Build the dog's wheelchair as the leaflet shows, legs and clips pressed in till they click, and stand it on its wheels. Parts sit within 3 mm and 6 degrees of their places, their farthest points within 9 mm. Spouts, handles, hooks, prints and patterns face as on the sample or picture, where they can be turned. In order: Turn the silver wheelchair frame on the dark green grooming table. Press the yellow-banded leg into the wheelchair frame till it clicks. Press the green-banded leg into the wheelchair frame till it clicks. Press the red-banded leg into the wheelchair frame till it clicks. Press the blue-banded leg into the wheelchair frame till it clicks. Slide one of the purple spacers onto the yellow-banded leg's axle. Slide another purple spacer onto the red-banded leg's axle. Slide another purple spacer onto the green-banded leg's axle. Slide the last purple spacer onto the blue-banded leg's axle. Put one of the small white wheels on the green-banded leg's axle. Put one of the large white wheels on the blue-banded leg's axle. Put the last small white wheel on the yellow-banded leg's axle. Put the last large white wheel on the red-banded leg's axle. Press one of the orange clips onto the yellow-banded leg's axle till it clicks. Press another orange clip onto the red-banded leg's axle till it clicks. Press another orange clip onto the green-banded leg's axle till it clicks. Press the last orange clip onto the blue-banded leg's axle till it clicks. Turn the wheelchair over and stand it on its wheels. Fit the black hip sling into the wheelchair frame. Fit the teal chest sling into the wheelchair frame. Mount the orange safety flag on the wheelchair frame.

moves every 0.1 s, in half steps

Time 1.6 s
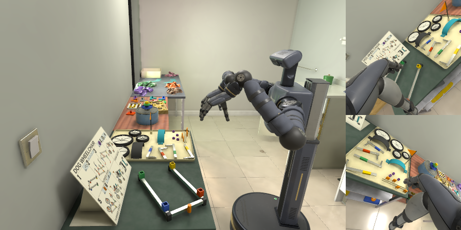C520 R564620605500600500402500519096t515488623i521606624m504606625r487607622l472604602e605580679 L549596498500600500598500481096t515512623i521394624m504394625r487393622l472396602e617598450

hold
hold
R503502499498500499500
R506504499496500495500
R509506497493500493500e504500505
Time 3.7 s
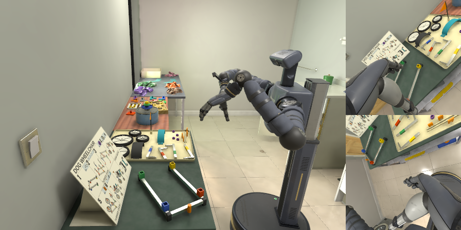C520 R585599586532510406451587493096t515488623i521606624m504606625r487607622l472604602e625580700 L549596498500600500598500481096t515512623i521394624m504394625r487393622l472396602e617598450

R466412518438544453500e545506530
R451410532436548452500e546506529
R436414551436552449500e547510530
R427422571436554449500e549512528
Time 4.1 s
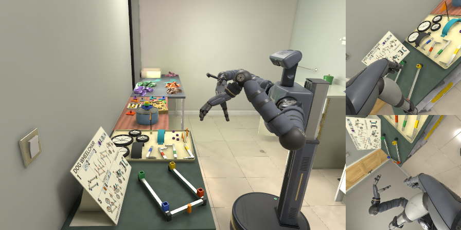C520 R571577595488458410477590462096t515488623i521606624m504606625r487607622l472604602e636581707 L549596498500600500598500481096t515512623i521394624m504394625r487393622l472396602e617598450

R421436594435556446500e552508526
R418452613436558444500e554508524
R421472630436560444500e553512522
R429496643435562443500
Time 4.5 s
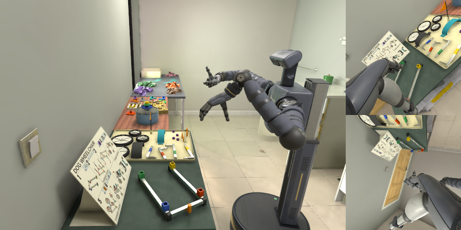C520 R551568624433441455487569429096t515488623i521606624m504606625r487607622l472604602e647583712 L549596498500600500598500481096t515512623i521394624m504394625r487393622l472396602e617598450

R441522651437560440500
R457542655437558440500e553512514
R474562652435558439500e551518513
R492580642436556437500e546520510
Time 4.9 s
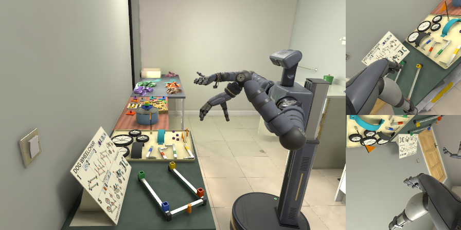C520 R542580660405474516475537410096t515488623i521606624m504606625r487607622l472604602e659586716 L549596498500600500598500481096t515512623i521394624m504394625r487393622l472396602e617598450

R510588630434552438500e546514507
R524590613431550438500
R536584592427550440500
R544576571423548445500
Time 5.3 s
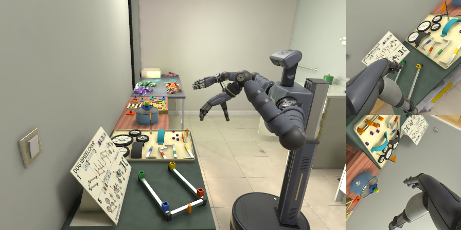C520 R549602685420536548450504413096t515488623i521606624m504606625r487607622l472604602e668589717 L549596498500600500598500481096t515512623i521394624m504394625r487393622l472396602e617598450

R544562552421548449500
R544544535416548453500
R541526518417546458500
R537510506421544463500
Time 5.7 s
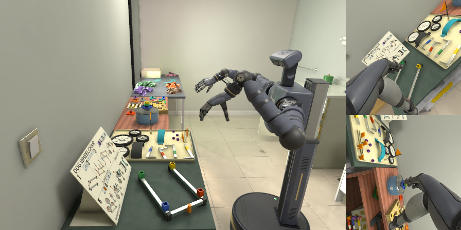C520 R560613691457585530420480443096t515488623i521606624m504606625r487607622l472604602e672590717 L549596498500600500598500481096t515512623i521394624m504394625r487393622l472396602e617598450

R529496496428542468500
R523486491435538470500
R520480489442532475500
R516476487447530478500
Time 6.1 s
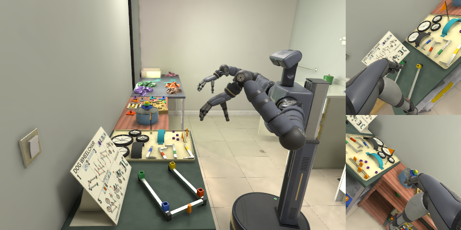C520 R566610688481598493405479478096t515488623i521606624m504606625r487607622l472604602e672590717 L549596498500600500598500481096t515512623i521394624m504394625r487393622l472396602e617598450

R513474487453528480500
R512474489457524481500
R510474490464520482500
R508476491470516484500
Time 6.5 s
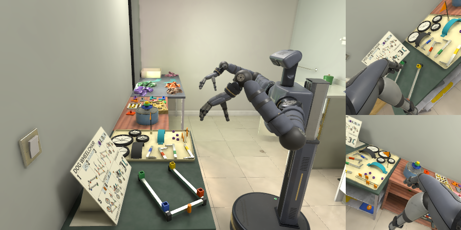C520 R569604684491593466400490501096t515488623i521606624m504606625r487607622l472604602e671589717 L549596498500600500598500481096t515512623i521394624m504394625r487393622l472396602e617598450

R507478493473514486500
R506482492478512490500
R505486493484508492500
R504490498489504495500
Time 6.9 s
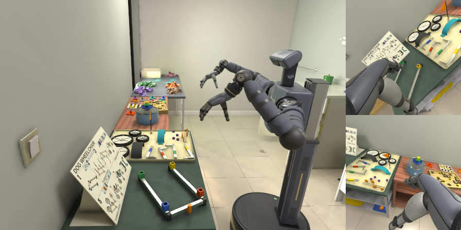C520 R570600682495588452400499509096t515488623i521606624m504606625r487607622l472604602e670588717 L549596498500600500598500481096t515512623i521394624m504394625r487393622l472396602e617598450

R502494497492502497500
R501498498
hold
hold
R500496500e503492499 L500496500
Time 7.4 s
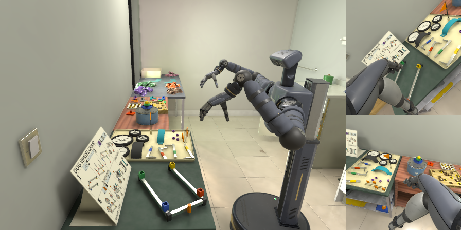C520 R570600682495586450400500510096t515488623i521606624m504606625r487607622l472604602e670588717 L549596498500600500598500481096t515512623i521394624m504394625r487393622l472396602e617598450

R500484500e503478499 L500484500e500484500
R500468500e503466499 L500468500e501468498
R500458500e500460500 L502458501e497462501
R502456501e500460500 L503456499e495462504
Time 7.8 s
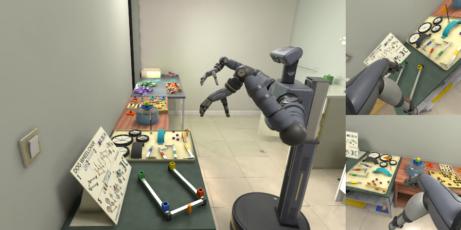C520 R570593682495586450400500510096t515488623i521606624m504606625r487607622l472604602e670581717 L549589498500600500598500481096t515512623i521394624m504394625r487393622l472396602e617592450

R500462500e500460500 L500460500e500460500
R500474500e503466499 L500472500e507462497
R500488500e502484501 L500488500e507480497
hold
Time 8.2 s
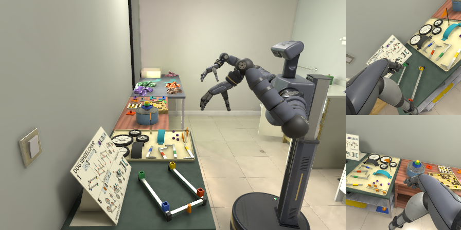C520 R570587682495587450400500510096t515488623i521606624m504606625r487607622l472604602e671575717 L549583498500600500598500481096t515512623i521394624m504394625r487393622l472396602e617585450

hold
hold
hold
B500500501
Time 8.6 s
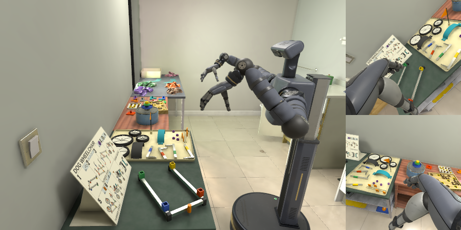C520 R570587682495587450400500510096t515488623i521606624m504606625r487607622l472604602e671575717 L549583498500600500598500481096t515512623i521394624m504394625r487393622l472396602e617585450

B503500508
B508500521
L497502498 B512500536
R493502495 L495504497 B516501549
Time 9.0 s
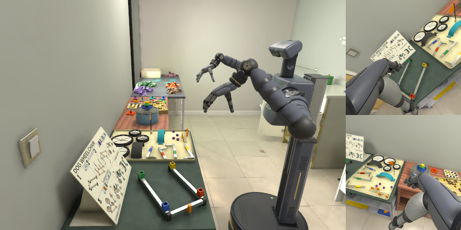C520 R559587674499586450400500502096t515488623i521606624m504606625r487607622l472604602e659575717 L552583489500600500599500489096t515512623i521394624m504394625r487393622l472396602e622585447

B520501559
R498500496 L501500496 B523501565
B524502569
R498500499 L501500498 B524502572
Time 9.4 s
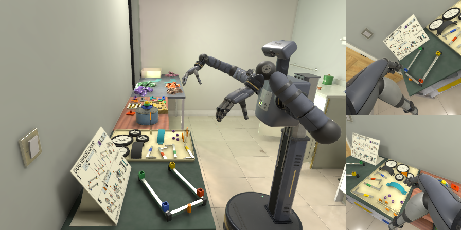C520 R530587647510586451402500481096t515488623i521606624m504606625r487607622l472604602e622575711 L563583464500600500599500510096t515512623i521394624m504394625r487393622l472396602e639585439

B524502570
B523501564
B521501558
B517501550
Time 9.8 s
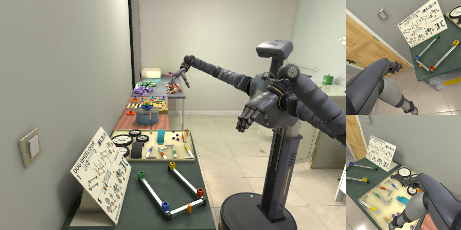C520 R510587617519587454407500462096t515488623i521606624m504606625r487607622l472604602e586575697 L577583444500600500596500529096t515512623i521394624m504394625r487393622l472396602e658585434

R502498504 L501498503 B513501540
B509501525
R504498505 L502498504 B504500511
R503500507 L499498504 B507500506
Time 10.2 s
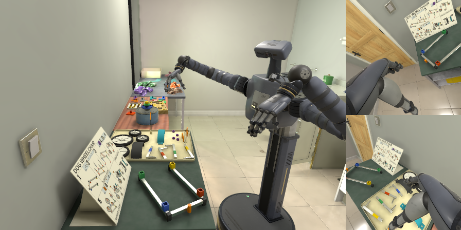C520 R504587606522587455410500456096t515488623i521606624m504606625r487607622l472604602e572575689 L582584438500600500594500535096t515512623i521394624m504394625r487393622l472396602e666585433

B520501511
B536501521
R486506488 B547501525
B550501528
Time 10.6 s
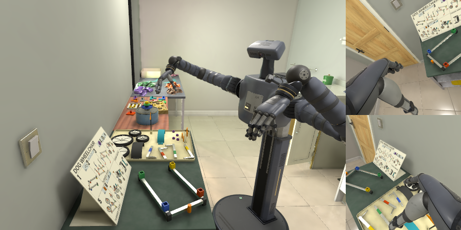C520 R487587590525587456413500451096t515488623i521606624m504606625r487607622l472604602e553575680 L576583428500600500591500541096t515512623i521394624m504394625r487393622l472396602e661585429

B547501528
B538501523
B524501514
hold
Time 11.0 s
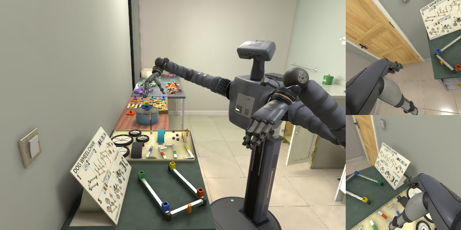C520 R472588574528587458416501445096t515488623i521606624m504606625r487607622l472604602e529575665 L571584417500600500588500547096t515512623i521394624m504394625r487393622l472396602e656585424

R507496507
hold
hold
hold
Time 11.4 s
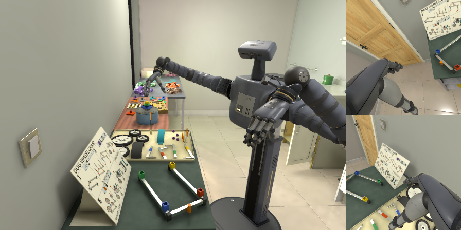C520 R474587576527587458416500446096t515488623i521606624m504606625r487607622l472604602e530575666 L572583419500600500588500547096t515512623i521394624m504394625r487393622l472396602e655585424

R504518481503500502500t500501501i500499501m500498500r500498500l500499501 L491504499501500506500t500499500i500501500m500502500r500502500l500501501 B500500500
R514534466507500505500t500510501i500490501m500490500r500490500l500493504 L487502505498500513500t500490501i500510501m500510500r500510500l500507504
R523548453508502506500t500512501i500487501m500488500r500488500l500492504 L482500512499500523500t500489501i500513501m500512500r500512500l500508504
R526560440512502508500t500515501i500487500m500488500r500488500l501492504 L473506515497498532500t500485501i500514501m500512500r500512500l500508504
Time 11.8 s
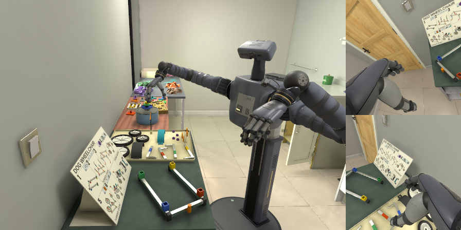C520 R477596568524590463416500446081t515498624i521594625m504596625r488596622l472597606e529575665 L568584420487599499588512547082t515502624i521406625m504404625r488404622l472403606e660585425

R528566434514502507500t500513500i500488500m500488500r500488500l501492504 L464516517498496535500t500487500i500512500m500512500r500512500l501508504
R526568433513502506500t500512500i500488500m500488500r500488500l500492503 L458528520502494536500t500488500i500511500m500512500r500512500l501508503
R525568435512500508500t500512500i500488500m500488500r500488500l500490502 L450546519505490535500t500488500i500510500m500512500r500512500l500510502
R527568436512500508500t500512500i500488500m500488500r500488500l500486501e462488452 L446564519508488534500t500488500i500512500m500512500r500512500l500514501
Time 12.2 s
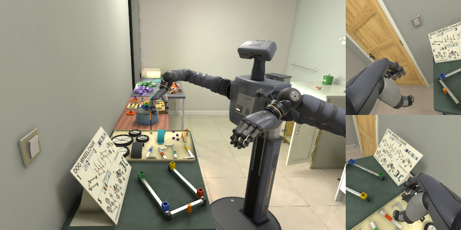C520 R483611553518594472415501447051t515514624i521579625m504581625r488581622l472586610e522574658 L557592424462592499578533552052t515487624i521420626m504419625r488419622l473414610e670581429

R526568433512502508500t500504500i500498500m500499500r500494500l500491500e460486449 L443576512512490532500t500497500i500502500m500501500r500506500l500509500
R526566433513502509500t501518497i500491499m500496499r500494500l500493500 L442582504514492529500t501482497i500510498m500505499r500506500l500507499
R527568432513502509500t500502500i500498500m500495500 L439584497516496526500t500498500i500503500m500505500l500502500
R526568433512502508500t500501500m500495500 L438584492516500526500t500499500m500505500l500502500
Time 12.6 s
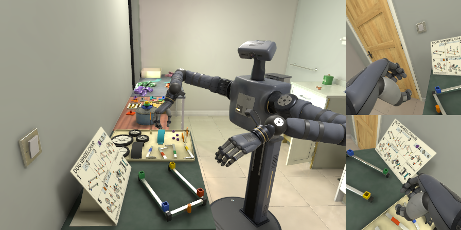C520 R489626539512597481415500448034t515524624i521572625m504575625r488574622l472576610e512572644 L543609425443582507568543560034t516476624i521428625m504426625r488426622l473423609e668585428

R527568436512502508500t500500501i500498500m500499500 L435582485514504526500t500497500i500502500m500501500l500501500
R527566436512502508500t500498500i500501500m500499500e462508406 L433578481514508526500t500502500i500499500m500501500
R526568433512502508500e467510400 L431574477511512522500i500499500
R526568433513500509500i500501500 L428572475508514520500e436574498
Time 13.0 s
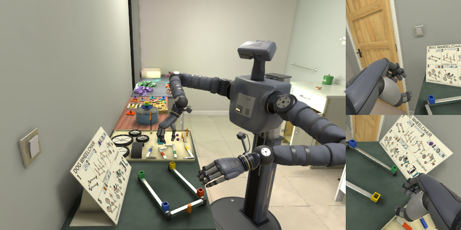C520 R494642524506599490414500449036t515522624i521573625m504573625r488573622l472576610e504574624 L527626422430569519565549559036t515479624i521427625m504427625r488426622l473424609e658599426

R528568434514500507500 L421568480504514512500
R527564436513502506500 L419562488501514503500
R521554449510502507500 L423554499497510491500
R515540464505500506500 L429546508492508480500
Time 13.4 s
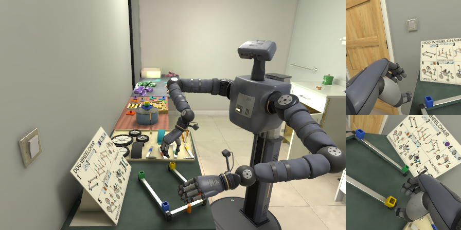C520 R499655512501600499414500449037t515521624i521573625m504573625r488573622l472576610e501580601 L510640420434570526571547552037t515479624i521427625m504427625r488426622l473424609e641606424

R510520482503500502500 L441534515488504472500
L457526521485500468500
R502498501 L466524525485498465500e432456500
L470522526486498464500
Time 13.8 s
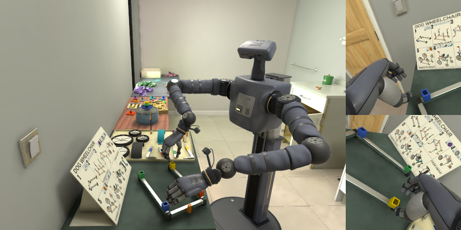C520 R500656511500600500414500450037t515521624i521573625m504573625r488573622l472576610e501582597 L501647425453587518581534548037t515479624i521427625m504427625r488426622l473424609e623597423

L470522526488496465500
L472522527488496465500
L475520529486496467500
L478518529486494467500
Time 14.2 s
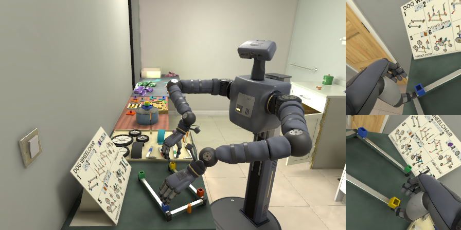C520 R500657511500600500414500450037t515521624i521573625m504573625r488573622l472576610e501582597 L496653430478597509586516548037t515479624i521427625m504427625r488426622l473424609e608591426

L478518529488494468500
R500500500 L478518526490496469500
L484514520490498476500
L489508512493498486500
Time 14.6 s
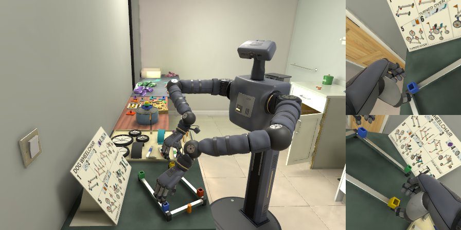C520 R500657511500600500414500450037t515521624i521573625m504573625r488573622l472576610e501582597 L493657435498600501587501550037t515479624i521427625m504427625r488426622l473424609e594589433

L495502507497498493500
hold
L501500498
hold
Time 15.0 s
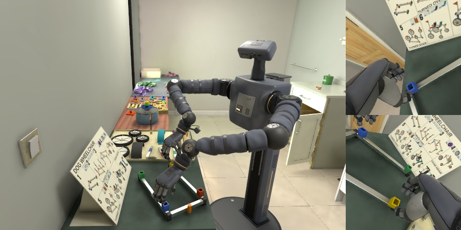C520 R500657511500600500414500449037t515521624i521573625m504573625r488573622l472576610e501582597 L493657435500600500586500550037t515479624i521427625m504427625r488426622l473424609e592589434

hold
R500510500 L500510500
R500522500 L500520500
R500530500 L498530499
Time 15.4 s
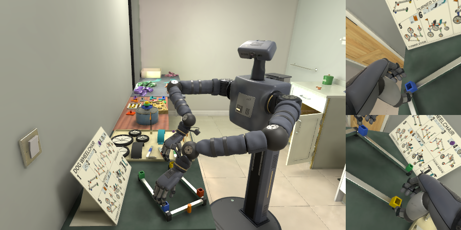C520 R500660511500600500414500449037t515521624i521573625m504573625r488573622l472576610e501584597 L493660435500600500586500551037t515479624i521427625m504427625r488426622l473424609e591590434

R498532499 L498534499e491510506
R498530499 L498532499
R500526500e501512496 L498524499
R502520501e501506496 L502520501
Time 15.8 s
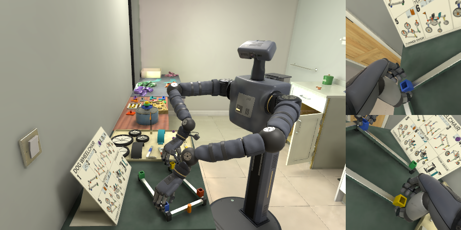C520 R500666510500600500414500449037t515521624i521573625m504573625r488573622l472576610e501587596 L492666435500600500586500550037t515479624i521427625m504427625r488426622l473424609e590593436

R500516500e501506496 L502516501
R500510500 L500510500
hold
hold
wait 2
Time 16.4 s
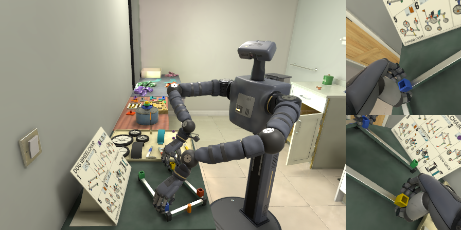C520 R500668510500600500414500450037t515521624i521573625m504573625r488573622l472576610e501588595 L492668435500600500586500550037t515479624i521427625m504427625r488426622l473424609e590594436

Rt500502500i500497500m500497500r500496500l500499499 Lt500498500i500503500m500503500r500503500l500503500
Rt500504500i500496500m500495500r500495500l500497499 Lt500496500i500505500m500505500r500505500l500505500
Ri500496500m500495500r500495500l500496500 Li500505500r500505500l500505500
Rt500504500i500496500m500495500r500495500l500495500 Lt500497500i500505500m500505500r500505500l500505500
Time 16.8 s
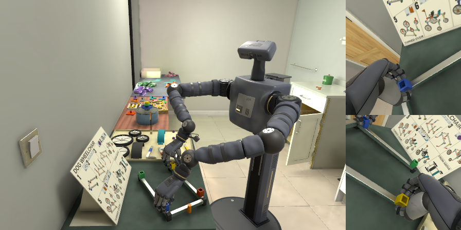C520 R500668510500600500414500450029t515524624i521568625m504568625r488568622l472573609e501588595 L492668435500600500586500550029t515476624i521432625m504432625r488431622l472429609e590594436

Ri500496500m500495500r500495500l500495500 Lt500497500i500505500m500505500r500505500l500505500
Rt500503500i500496500m500495500r500495500l500495500 Li500505500m500505500r500505500l500505500
Rt500503500i500496500m500495500r500495500l500495500 Lt500497500i500505500m500505500r500505500l500505500
Rt500503500i500495500m500501500r500495500l500495500 Lt499497501i500501500m500499500r500505500l500505500
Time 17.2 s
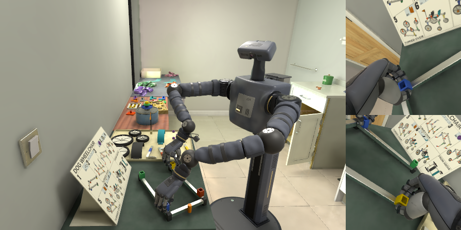C520 R500668510500600500414500450022t515527624i521564625m504563626r488562622l472566609e501588595 L492668435500600500586500550022t515474624i521437626m504437626r488438622l472436609e590594436

Rt500499500i500495500r500495500l500495500 Lt500496499i500503499m500501499r500505500l500505500
R500498500t500505499i500498499m500497499l500495500 Lt501482495i500509497m500505498
R500492500t501519495i500491497m500492498l500496500 L500492500t503471489i499517494m500509497
R497484501t503532488i499485494m500489496 L503482499t503468486i499518493m500510496
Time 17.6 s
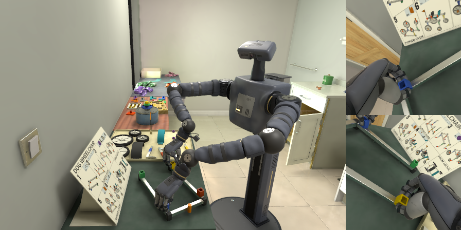C520 R500667510500600500414501449019t515528624i521563625m504563625r488558622l472560609e501588595 L492667435500600500586500550019t515471624i521437625m504437625r488442622l472440609e590594436

R488476504499492502500t503534486i499483493m500490496 L511474502500492500500t504468487i499520493m500511496r500501500l500501500
R477474509499482502500t504533486i499481493m501488496r500499500l500498500 L523474506500482500500m501512496r500502500l500502500
R466476511500476500500m501487495 L531474511500476500500i499521492
R459480511501472498500r500499500 L534478514500470500500
